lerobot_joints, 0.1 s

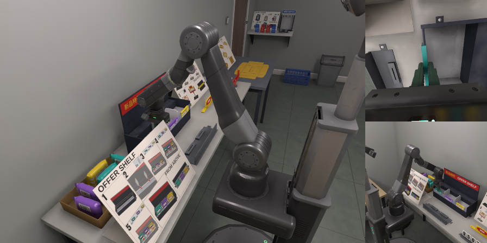R joints 3 36 92 0 51 -92, 522 -94 127, 0 -1 -100, 100 -2 0, 8. Torso joints 508. Base. Camera 4 684 784, 37 -75 -54, -91 -42 -4
{"j1.pos": 3.4, "j2.pos": 36.3, "j3.pos": 92.1, "j4.pos": -0.4, "j5.pos": 51.4, "j6.pos": -92.0, "grip.pos": 7, "t1.pos": 507.8, "forward.pos": 0.0, "left.pos": 0.0, "turn_left.pos": 0.0}

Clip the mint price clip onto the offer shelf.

{"j1.pos": 3.8, "j2.pos": 36.6, "j3.pos": 91.6, "j4.pos": 0.2, "j5.pos": 51.8, "j6.pos": -92.8, "grip.pos": 0, "t1.pos": 507.8, "forward.pos": -0.1, "left.pos": 0.0, "turn_left.pos": 0.0}
